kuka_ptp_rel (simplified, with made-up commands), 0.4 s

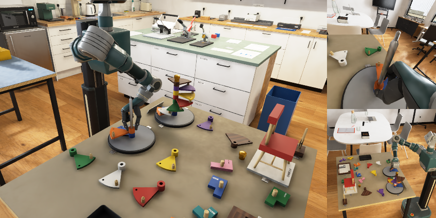R joints 112 27 -136 117 -84 94 41, 412 -214 61, 31 -29 -91, -69 -73 0, 11, tips 16 27 124, 15 62 126, 7 45 63, -10 42 56, -22 42 51. Torso joints 684. Base. Camera 1015 -834 623, -50 72 -48, 81 59 4

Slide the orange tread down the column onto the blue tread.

PTP_REL {A1 0.12, A2 0.14, A3 -0.02, A4 0.06, A5 -0.01, A6 0.05, A7 -0.11}
GRIP(0.0)
SET_thumb({thumb_x -4.5, thumb_y -34.5, thumb_z 16.1})
SET_index({index_x -7.9, index_y 34.1, index_z 20.0})
